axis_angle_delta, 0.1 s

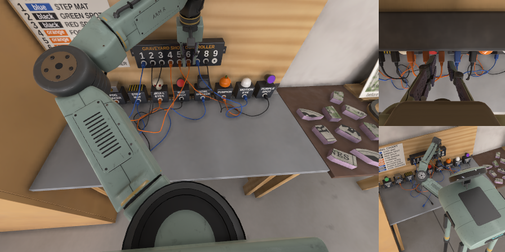R 801 -41 243, 25 0 -97, -1 -100 0, 26. Base. Head -4 52. Camera 231 -5 543, 61 -4 -79, -7 -100 0

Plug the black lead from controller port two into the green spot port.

position: -4.4 0.0 1.2; rotation: 0.01 -0.01 -1.00 3.9
base: 0.0 0.0 0.0
head: 0.1 0.0
